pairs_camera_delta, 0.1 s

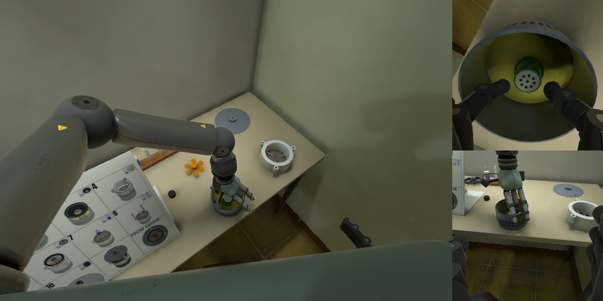R 261 242 499, -64 -47 61, 73 -61 30, 126, tips 0 -75 145, 23 74 147, 0 74 147, -23 74 147. L 6 170 755, 6 58 81, -93 -27 26, 35, tips 0 27 145, 23 -87 141, 0 -26 147, -23 -87 141. Base. Camera 775, 0 -57 -82

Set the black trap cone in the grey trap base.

R: position x=+0 y=+1 z=+0 rotation rx=-0.1 ry=+0.0 rz=+0.0 | L: position x=+0 y=-15 z=-22 rotation rx=-0.1 ry=+0.0 rz=+0.0 grip=+2 thumb thumb_x=+0 thumb_y=+1 thumb_z=+0 index index_x=+0 index_y=-11 index_z=-8 middle middle_x=+0 middle_y=+0 middle_z=+0 ring ring_x=+0 ring_y=-11 ring_z=-8 | base forward=+0 left=+0 turn_left=+0.0
